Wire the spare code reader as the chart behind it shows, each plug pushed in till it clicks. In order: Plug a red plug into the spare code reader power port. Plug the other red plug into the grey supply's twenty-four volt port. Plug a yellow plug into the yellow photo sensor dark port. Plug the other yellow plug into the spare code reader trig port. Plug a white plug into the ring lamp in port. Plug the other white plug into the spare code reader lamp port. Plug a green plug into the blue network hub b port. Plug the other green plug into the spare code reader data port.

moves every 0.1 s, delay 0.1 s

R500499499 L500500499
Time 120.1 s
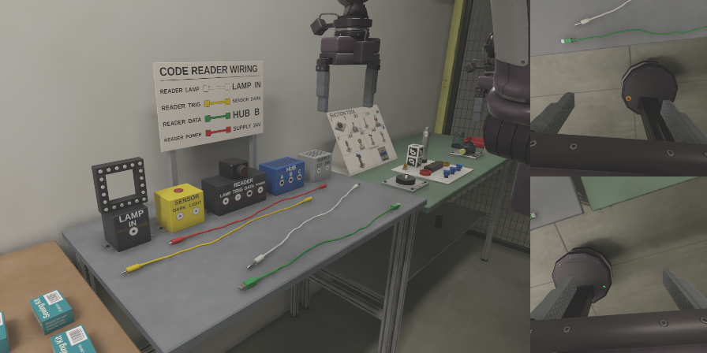C519 R673550534500600500585500553110e725472478 L538527429500600500585500553110e563463358

R500498499 L500498499
R501493499e499494501 L501493499e500493502
R501487499e499487501 L501487499e499487501
R501482499e499482501 L501482498e498482501
R500477498e498479501 L501477498e500479503
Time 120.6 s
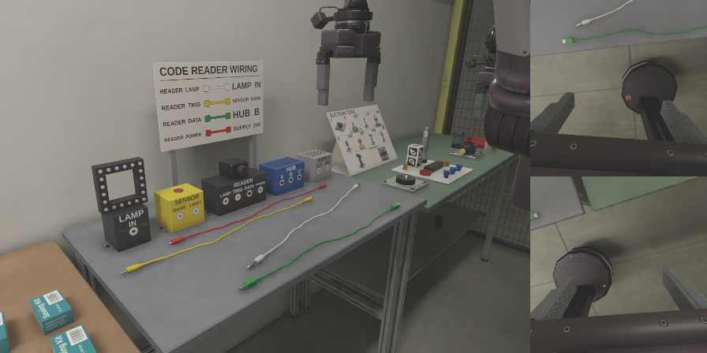C519 R673545534500600500585500553110e725467478 L538522429500600500585500553110e563458358

R500472498e497477499 L500473499e503476504
R500475499e497477500 L500476499e502477504
R501479499e498479501 L500479499e500479502
R501480499e498480502 L500480499e499479502
R500479499e498480502 L500479499e499479502
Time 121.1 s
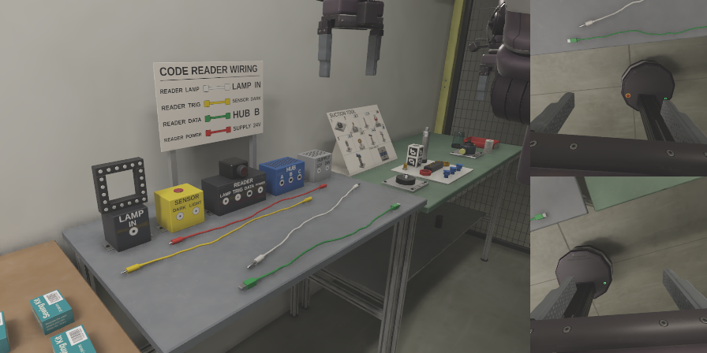C519 R673533534500600500585500553110e725457478 L538510430500600500585500553110e564449358

R500479499e498479501 L501479498e499479502
R501479499e498479501 L501479498e499479502
R501479498e498479501 L501479498e499479502
R500479499e498480502 L500479499e499479502
R500480499e498480502 L500480499e499480502
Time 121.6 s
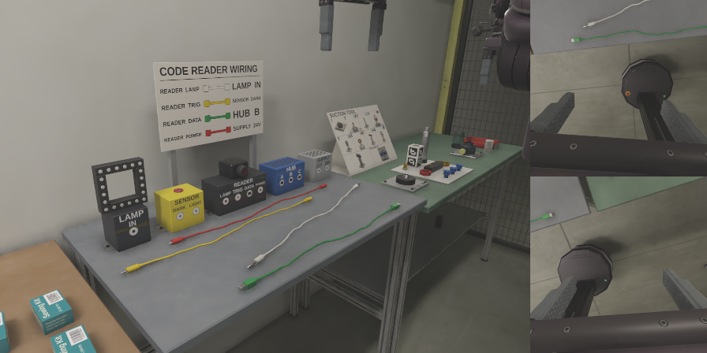C519 R673522534500600500585500553110e725446478 L538498429500600500585500553110e564437358

R500480499e498480501 L500480499e499480502
R501480499e499480501 L501481499e499480502
R501479498e499480501 L501480499e500479502
R501480498e499480502 L501480498e499479502
R500483499e499481503 L500483498e496481501
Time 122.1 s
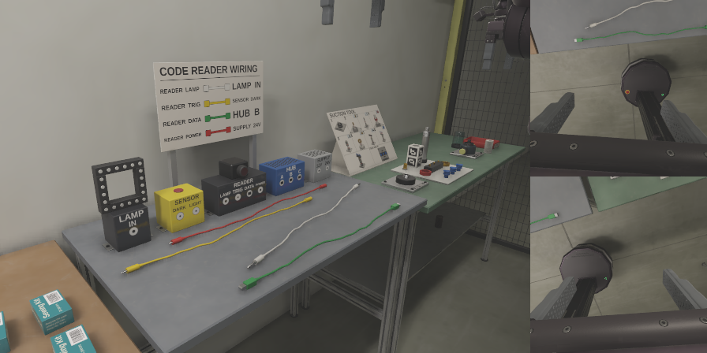C519 R673510534500600500585500553110e725433478 L538486430500600500585500553110e564424358

R500489499e499485504 L500489499e495486500
R500495499 L500495499
hold
hold
hold
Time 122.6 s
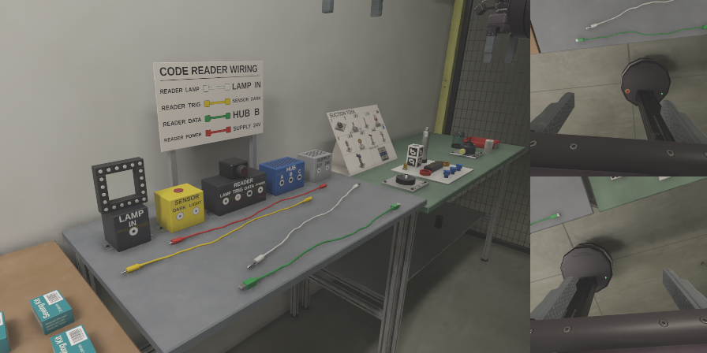C519 R673507534500600500585500553110e725429479 L538484430500600500585500553110e563420358

R501498498
hold
B504504502
B512511506
B521519511
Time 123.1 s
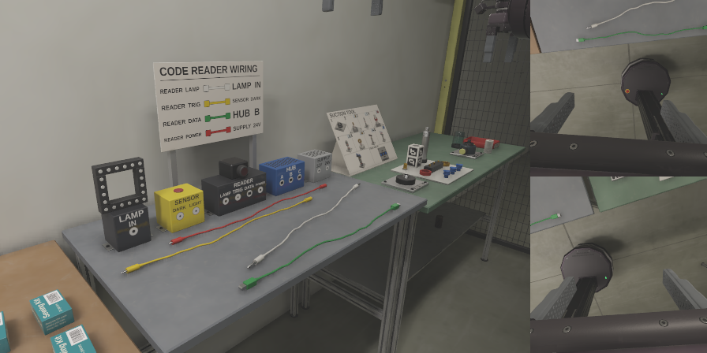C519 R672507534500600500585500553110e724429479 L537483429500600500585500553110e563420357

B530526515
B537533519
B542539522
B545542524
B546543524
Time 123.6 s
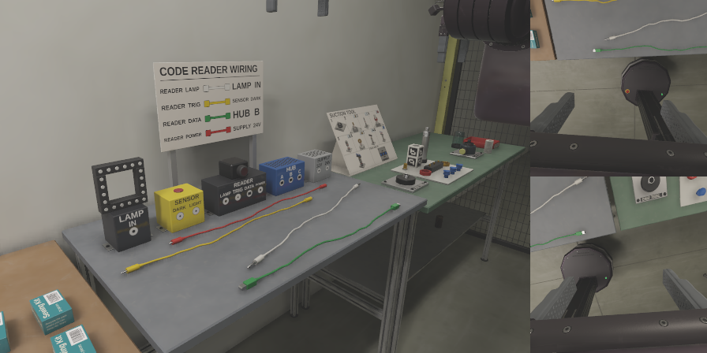C519 R636507542500600500581500559110e696429489 L509484428500600500581500559110e543420358

B546543524
B544541523
B541537522
B536533519
B529527515
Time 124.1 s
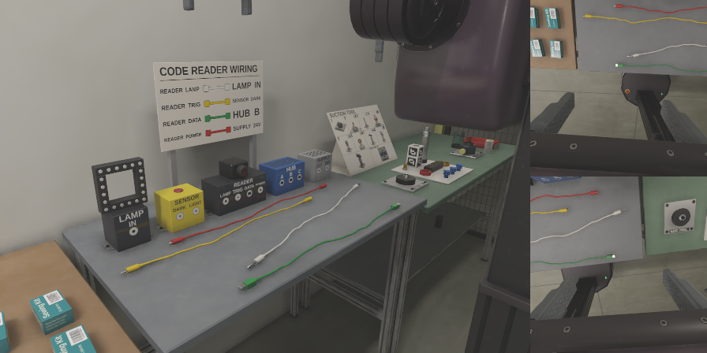C519 R592507548500600500575500566110e656429501 L475484423500600500575500566110e515420356

B521519511
B512510506
hold
hold
hold
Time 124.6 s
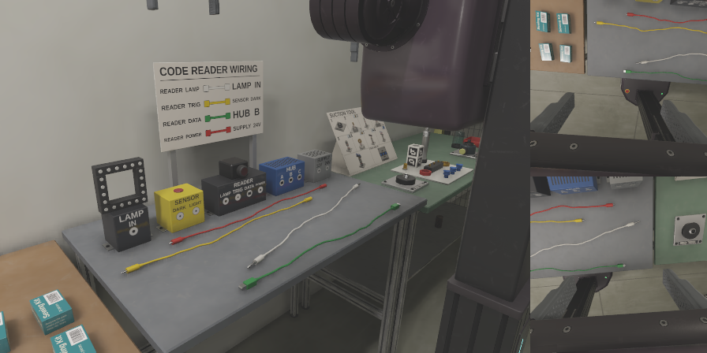C519 R578507548500600500574500568110e640429504 L464484421500600500574499568110e503420354

hold
hold
hold
hold
hold
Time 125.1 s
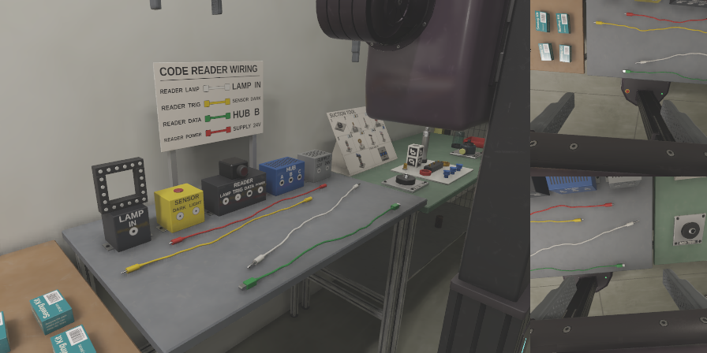C519 R578507549500600500573500568110e639429504 L464484422500600500574500568110e503420356

hold
hold
R499516510503497505460 L492518503505502503460e492509490
R496534522506494511460 L481538509509504505460e479522477
R495547529508493515460 L475550512513505507460e469535471
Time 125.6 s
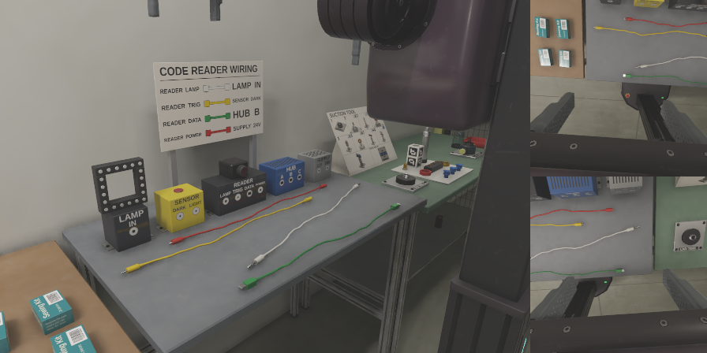C519 R578512552495600503571502570110e642431505 L462489422497600505575499566110e502422353

R494552533510493517500 L473556514515505509460
R495555533512494517500 L474559514516504510460
R497556532513496516460 L475558513516502511460
R498557528514501515460 L476557513515500511464e477546483
R499558524515506514472e523556503 L476557512513498511500e481541489
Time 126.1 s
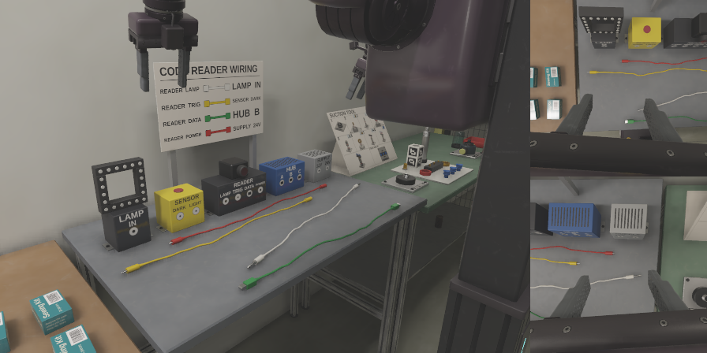C519 R575541570465592519562507578066e658455514 L448520430482593532580495560057e486445338

R500556516514512513500e518547499 L476558511513495511500e484538494
R501553508513519512500e511536498 L478560510513491511500e485536497
R502545498511524511500 L480559507512486510500
R504538491509527510500 L482557505512482509500
R504533486507529511500 L486554503513477508500
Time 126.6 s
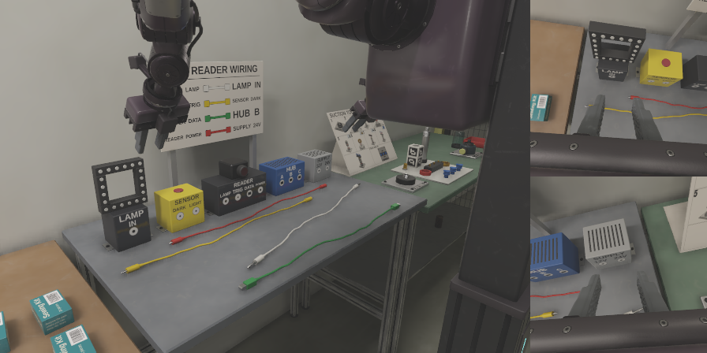C519 R575569575458575551582508556045e666478514 L436552436459579546570495571034e477465335

R504530482506531512500 L491550501513472506500
R503527480505531512500 L496545500513470504500
R502525480503530512500 L499540499513470503500
R499522482500528512500 L502537500513470501500
R495521484498528511500 L505535502512470498500
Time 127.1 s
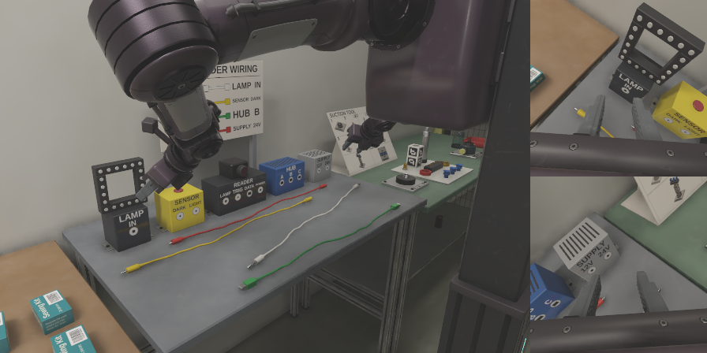C519 R576584566480564574597525505045e667506509 L432577438432565534527478594034e474498337

R488524486493530509500 L508536510509469493500
R480526489487531507500 L512537518505469488500
R476524495483528503500 L514532523501473484500
R475521498480525499500 L515526525497477482500
R475518500478523497500 L516523524493479480500
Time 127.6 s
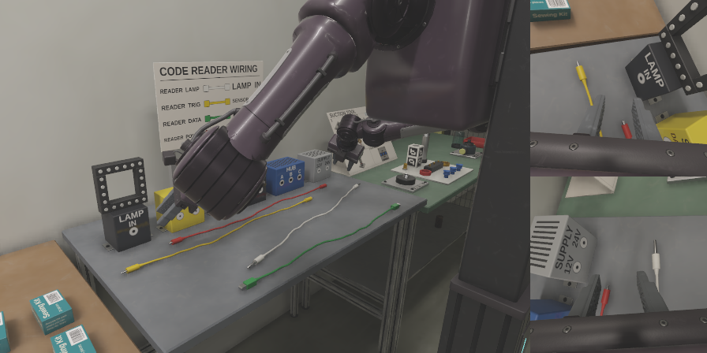C519 R565599561515580558578527443045e640544496 L437597448438579499464473589034e489541360

R474515500478520495500 L517520526491480479500
R478512500481516495500 L516516524491484481500
R484507500486511496500 L513510519492488485500
R492502499493506498500 L508504509496494492500
L504500501499498498500
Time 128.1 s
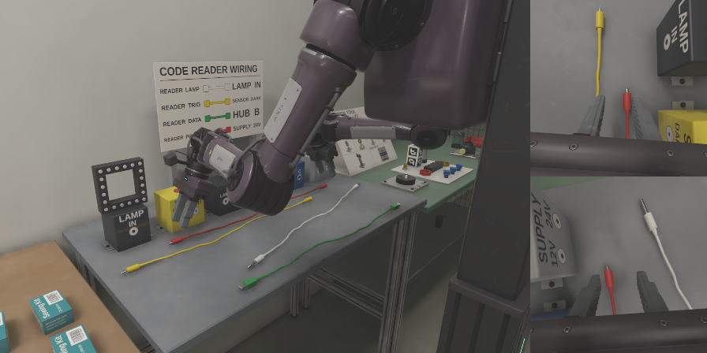C519 R555605562532591525561500421045e613550496 L444604459467591474438500578034e497551387

R502498498500500500500
R502499498
hold
L500500501
hold
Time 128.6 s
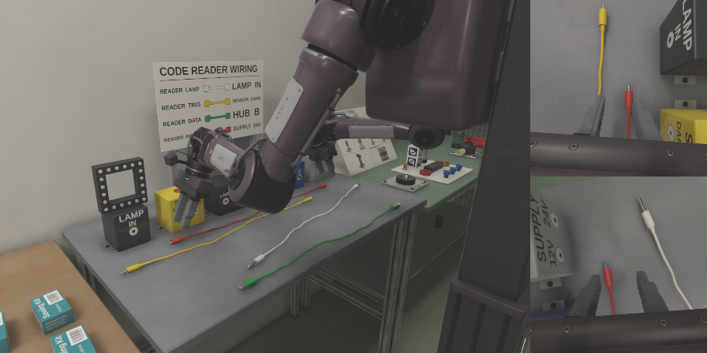C519 R555605561533591524561500420045e611550496 L444604459468591474437500578034e497551389

L500499500
hold
L501499499
hold
hold
R498502503500499500491 L498502502500499500504
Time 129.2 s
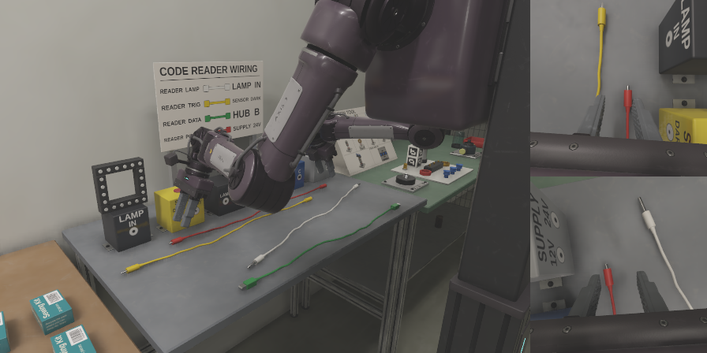C519 R555604561533591525561500420045e611550496 L444604459468591474437500578034e497551390

R496506505500497500500 L495506503500498499500
R496510505500497500500 L495510503501498499500
R497513503501497500500 L497514502501497500500
R498515501501497501500 L500515501
R500516500500497501500 L500515500500498500500
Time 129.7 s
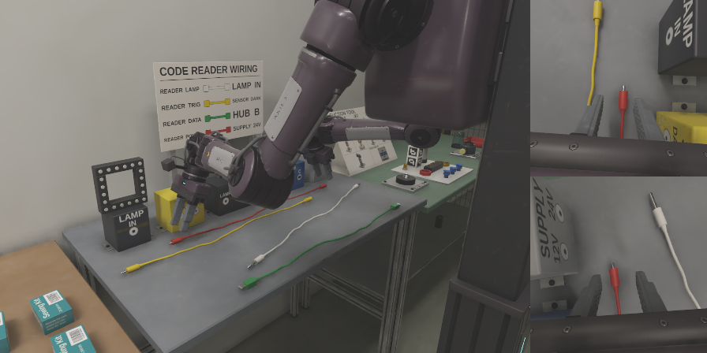C519 R553609564532591526564500423036e609549496 L442609461470591473435500576038e497550393

R501515499 L500515499500498500500
R500515499500498500500 L501515499
R500511500 L501512499
R500506499 L501507499
R501502499
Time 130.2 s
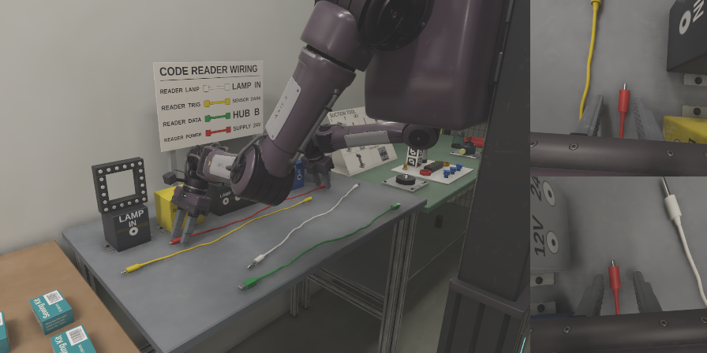C519 R553617564531591527567500426036e607550495 L442617461470591472433501574038e498550396

R501500499 L501500499
hold
R501499499500500500464 L500499499501500500462
hold
hold
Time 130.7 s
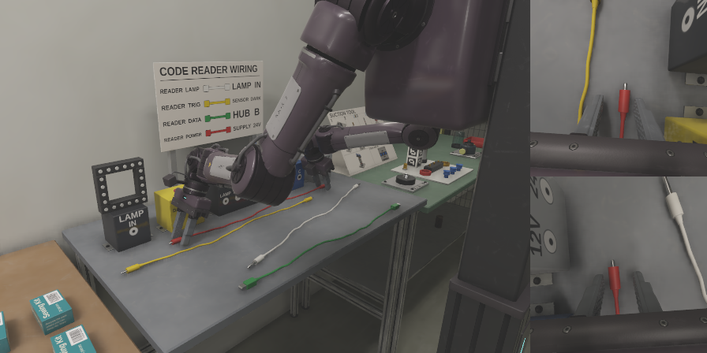C519 R553618564531591527567500426036e607550495 L442618461470592473433500574038e498550396

hold
hold
hold
hold
hold
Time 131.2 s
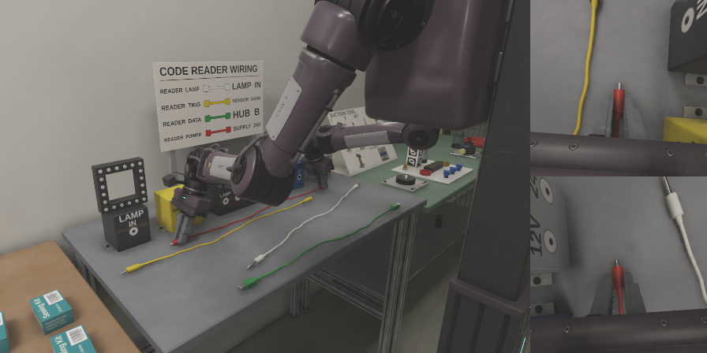C519 R553618564531591527567500426012e607550495 L442618461470592473433500574013e498550395

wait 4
L502499498
R501498498
hold
hold
hold
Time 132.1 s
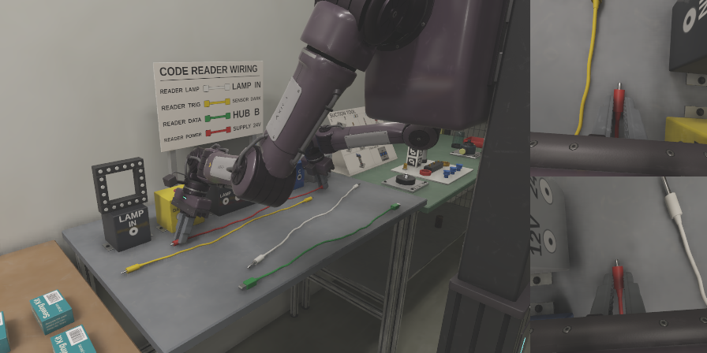C519 R553618564530591527567500426012e607550495 L442618461470592473433500574012e498550395

R504489497500497500500 L505489498500503500500
R507479494500493500500 L510478497500507500500
R512473494501488500500 L518473500500512500500
R515472496500484500500 L525472505500516500500
R515475499500482500500 L530475512500517501500
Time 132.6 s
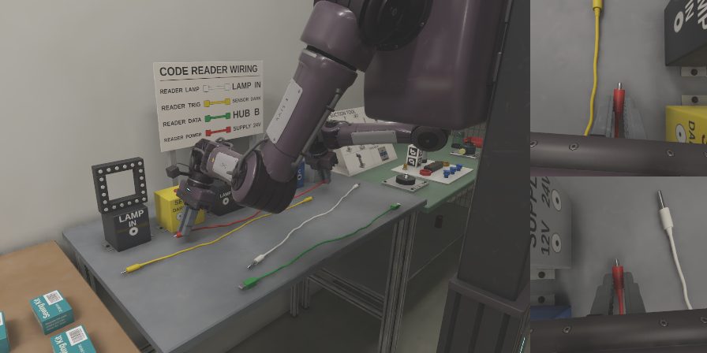C519 R556609562526591532577500436012e618551493 L448609461467592478444500583012e499552388

R515479502500482500500 L533479518499518500500
R515483504500482500500 L536483524499518500500
R515486506500482500500 L537485528500518500500
R515489507500481500500 L539488530500518500500
R514491508500481500500 L540492530501518499500
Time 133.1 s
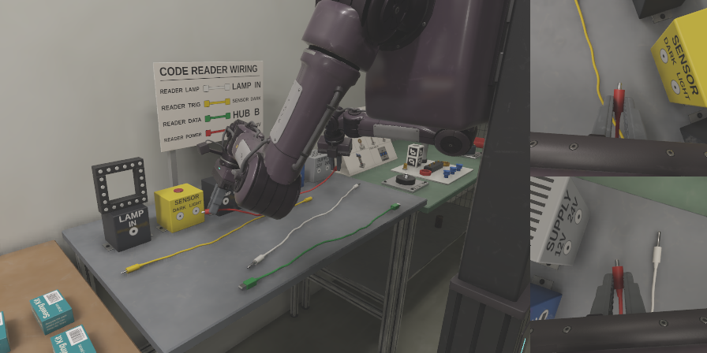C519 R563600564515591538593500463012e627553487 L465600472461591489472500596012e500552388

R513494508500482500500 L539495532501518499500
R512497508500482500500 L538497533500518500500
R511499510500482500500 L535499533500518500500
R509501510500482500500 L533501532501518500500
R507503509501482500500e494502496 L531503531501518500500
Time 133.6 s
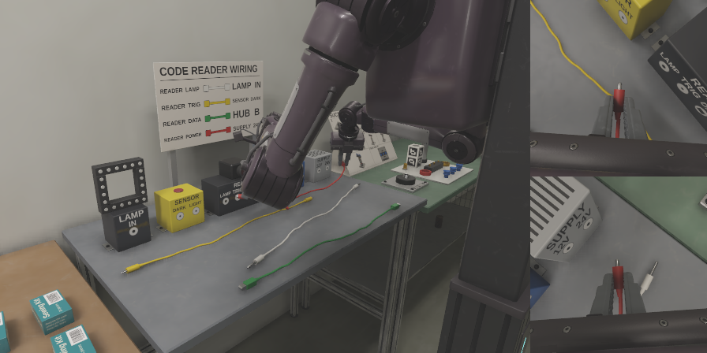C519 R570597569501591541600500498012e629555478 L486597490459591502506500600012e502552398

R506505509501482500500 L528505529500519499500
R505505510500481500500 L524506527500519499500
R502506509500481500500 L521507526501518500500
R500507509500482500500 L516508524501518500500
R499508508500482500500 L513509521501518499500
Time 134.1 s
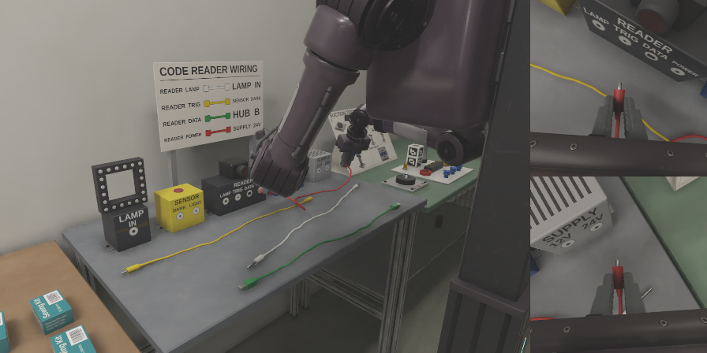C519 R573600575486591539595500533012e624557476 L500600507462591516540500592012e505550408

R497508508500482500500 L509509519501518499500
R496508509500482500500 L506508518501518500500e498494512
R493508511500483500500 L501509518500517500500e496492514
R489509513500486500500 L496510519500514500500
R488507513500492500500 L492507517501508499500
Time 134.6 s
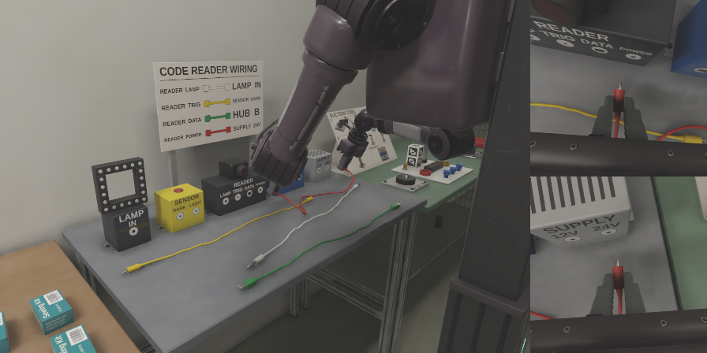C519 R571606581474591532578500563012e621555485 L504606518470591528568500573012e505547414

R489504511 L490504513
R494500506 L493501506
R498498500501500500500
hold
hold
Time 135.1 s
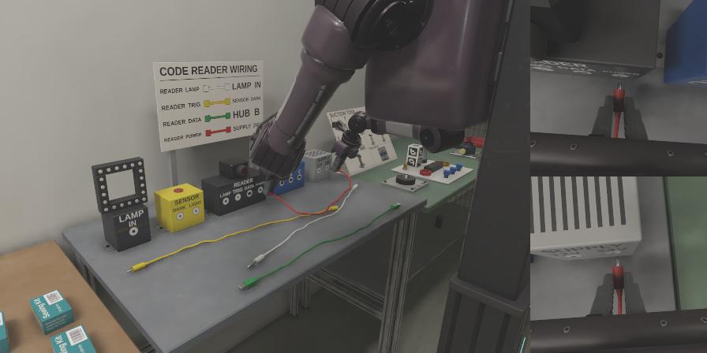C519 R567609586472591530573500568012e619552491 L501608525473591531573499568012e505545419

R500499499
hold
hold
R499499499 L499499499
hold
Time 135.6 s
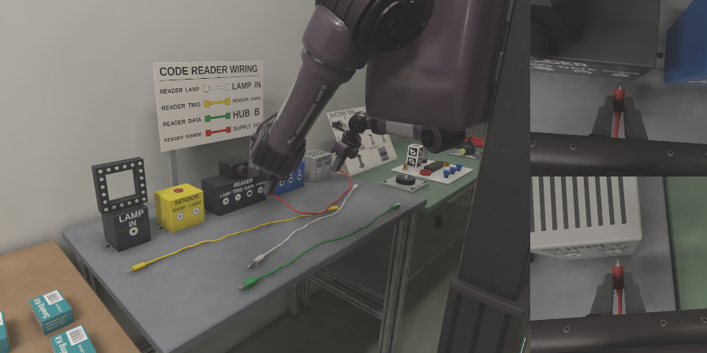C519 R567609586472591530573500568012e619552491 L501608525473591531573499568012e505545419

hold
hold
R498498500 L498499500499500501500
R495498501 L497499503
R495498502 L496499504
R495499502 L495500503
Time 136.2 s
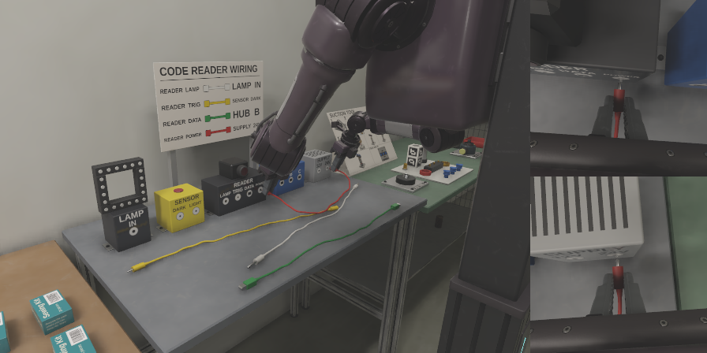C519 R565608587472591530573500568012e618552492 L500608526472591530573500568012e505544421

R495498503 L496499503
R495498505500500500500 L495499504
R494498506 L493499506
R493498507 L492499507
R492498509 L491499508
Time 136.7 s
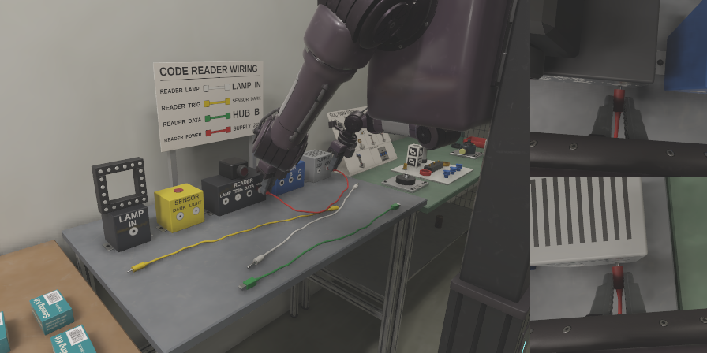C519 R564609588473592529573500568012e617550495 L499608527472592529574501568012e506542423

R491498510 L490500510
hold
L493499507
hold
hold
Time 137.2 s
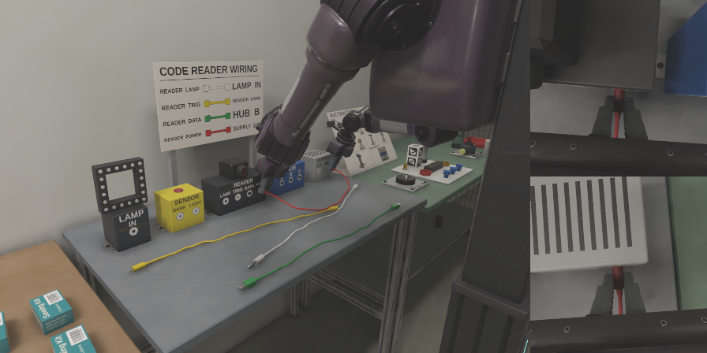C519 R563609589473592529573500568012e615549497 L498608528473592528574501568012e506541426

hold
hold
R498498502 L497499502
R501498498 L501499497
R502498497 L502499496
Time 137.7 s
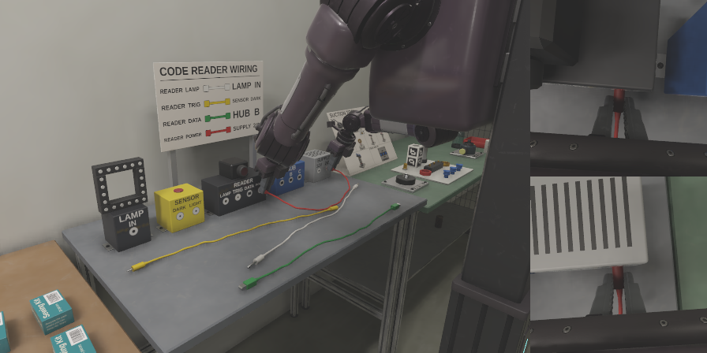C519 R563609589473592529573500568012e616550496 L498608528473592529573501568012e506542425

hold
hold
L501499497
hold
R501497497
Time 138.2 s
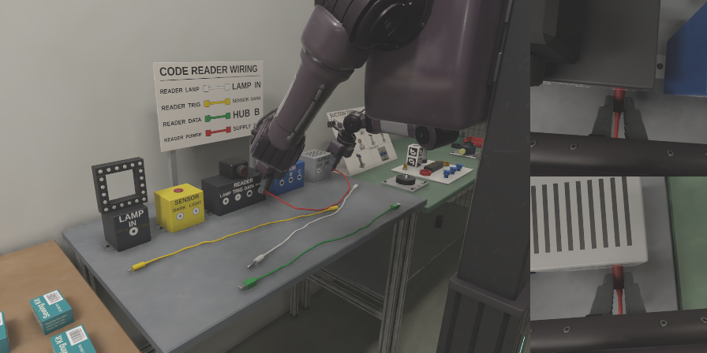C519 R563609589472591530573500568012e617551494 L498609528472591530573500568012e505543422

R503497496
R503496495
hold
hold
R501496498500500500521 L500499498500500500521
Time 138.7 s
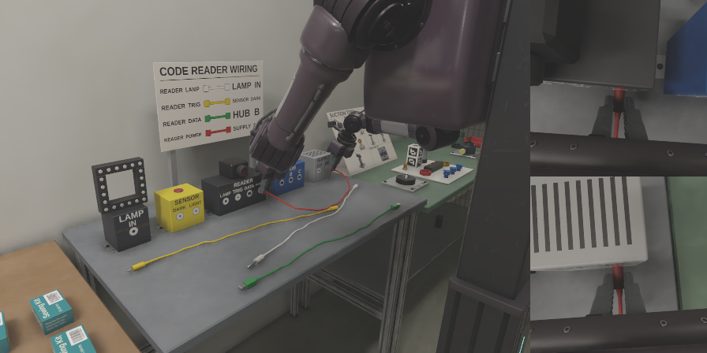C519 R563609589472591530573500568012e617551494 L498609528472591530573500568012e505543422

R500496499 L498499500
R500496500
hold
hold
hold
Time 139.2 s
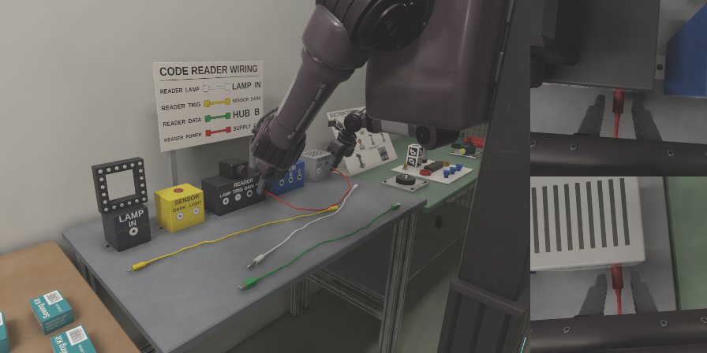C519 R563608589472591530573500568034e617551494 L497608528472591530573500568033e505542423

hold
hold
L500499499
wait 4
R499499499
R498500500 L500498498
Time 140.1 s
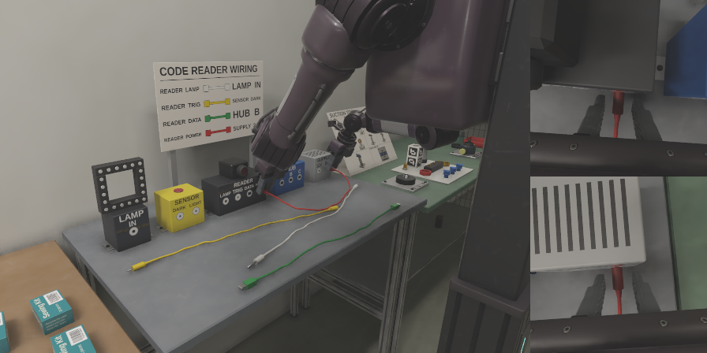C519 R563608589472591530573500568033e617551495 L497609529472591530573500568033e505542423

hold
hold
hold
R504492490 L503493489
R509486481500501500500 L504486480
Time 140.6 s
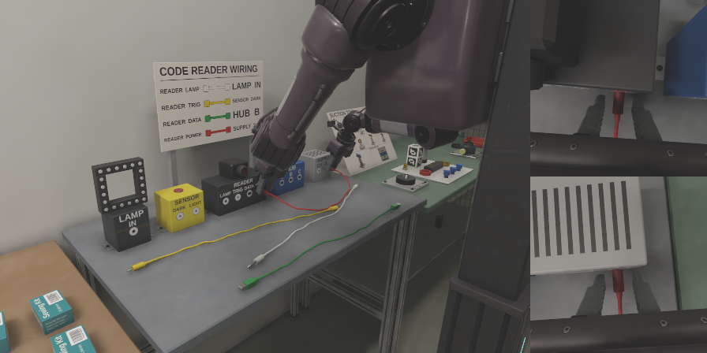C519 R563608590472591530573500568033e616550495 L497608529472591530573500568033e505542423

R509483474500506500500 L499484471500494500500
R507484472500512500500 L493485466500488500500
R504488471500517500500 L486488464500485500500
R502491471500518500500 L480490463500483500500
R500492470500518499500 L476492461500482500500
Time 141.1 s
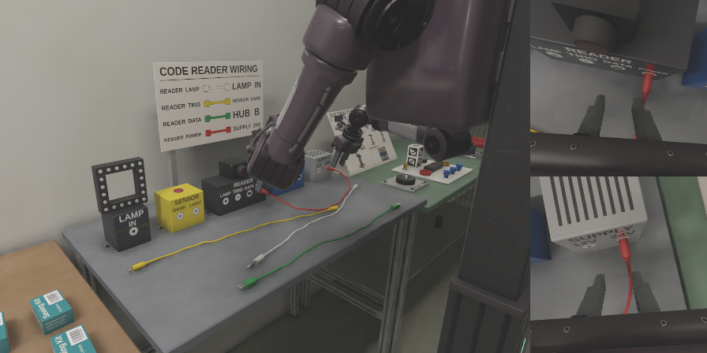C519 R567601577477591534583500555033e619556481 L495601514468591526563500578033e503549410

R498492469500519499500 L473493459500482500500
R496493467500519500500 L470494457499483500500
R495495467500518500500 L467494456499483500500
R494496467500517500500 L466496456500484501500
R494497467500517500500 L465497457500484501500
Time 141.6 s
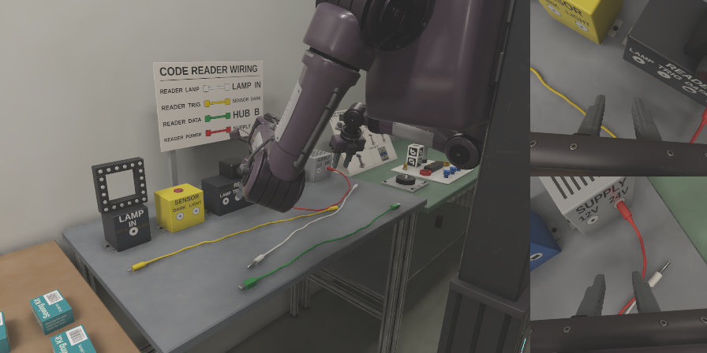C519 R565597560491591540597500523033e630557471 L480597491462591514534500594033e502553393

R493498467500517500500 L464498457500484500500
R492499468500517500500 L463499458500484500500
R492500469500516500500 L463500459499484500500
R491500469500516500500 L463500459499484500500
R491501469500517500500 L463501459500484501500
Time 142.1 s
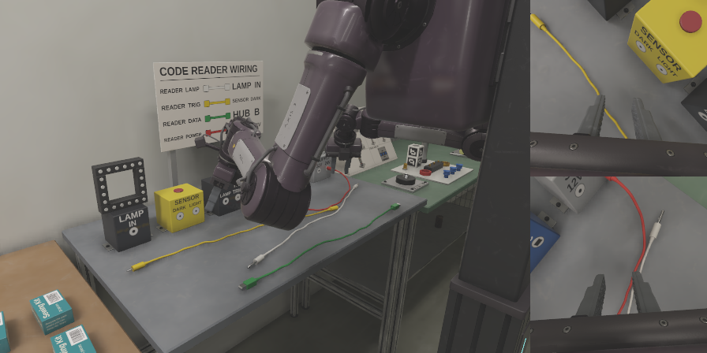C519 R561597541505591541599500487033e640552480 L458597466460592500501500600033e503553377

R491502470500518500500 L463502459500483501500
R491503471500518500500 L465503461500483500500
R491503472500518500500 L466503463500483500500
R492504474500519500500 L468504466500483501500
R493505476499519500500 L471505469499483501500
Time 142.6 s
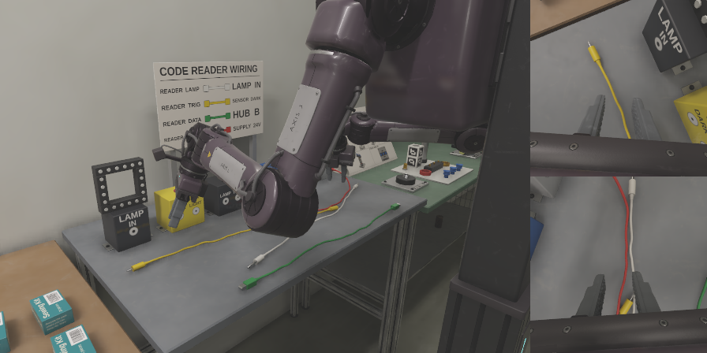C519 R556599525519591537589500454033e634551489 L438599445462592488469500595033e504553372

R494506479499518500500 L475505473499483500500
R495506481500518500500 L479505477500483500500
R497507485500518500500 L485506482500483501500
R498507489500518500500 L489506486500483501500
R499506493500515500500 L494505492500486500500
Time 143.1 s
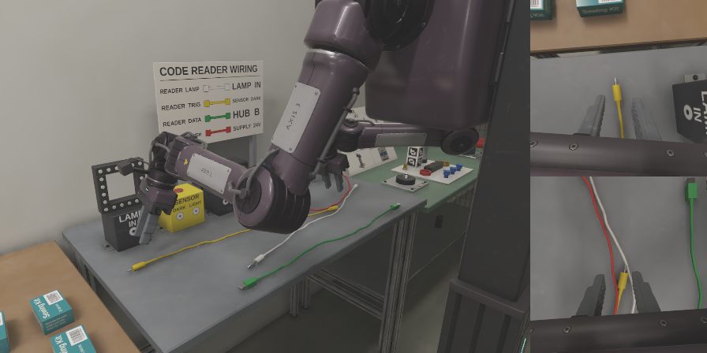C519 R553602516530591529570500429033e627552489 L427602433467591477443500582033e501552373

R500504497500510501500 L499504497500491500500
R501502499500505501500 L501501499500495501500
R502500499
L502499500500500500500
hold
